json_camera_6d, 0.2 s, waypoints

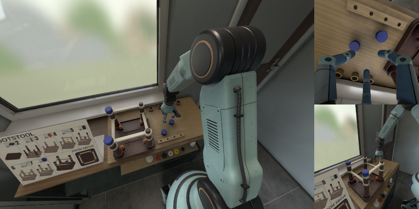R 71 88 749, 0 67 74, -100 5 -5, 62, tips 0 -39 146, 34 19 146, -33 19 147. Base. Camera 743, 0 -66 -75
{"arm": {"position": [0.071, 0.088, 0.749], "rotation": [0.074, 0.739, -0.669, -0.997, 0.053, -0.052], "gripper": 0.062, "thumb": [0.000, -0.039, 0.146], "index": [0.034, 0.019, 0.146], "middle": [-0.033, 0.019, 0.147]}, "base": [0.000, 0.000, 0.000]}

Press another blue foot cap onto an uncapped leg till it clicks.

{"arm": {"position": [0.103, 0.099, 0.784], "rotation": [0.022, 0.747, -0.665, -1.000, 0.020, -0.010], "gripper": 0.062, "thumb": [0.000, -0.039, 0.146], "index": [0.034, 0.019, 0.146], "middle": [-0.034, 0.019, 0.147]}, "base": [0.000, 0.000, 0.000]}
